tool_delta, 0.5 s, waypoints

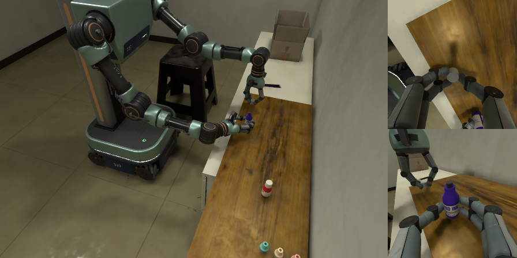R 243 772 887, 80 21 56, 57 0 -82, 25, tips 0 -23 146, 12 19 146, -12 19 147. L 288 768 1041, 0 100 0, 71 0 -71, 12, tips 0 18 145, 12 -14 146, -12 -7 146. Camera 1240, 0 68 73, 100 0 0

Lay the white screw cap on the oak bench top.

R481580411475501505485t500511497i500491497m500492498 L500501524500500500488t500494498i500506498m500503499
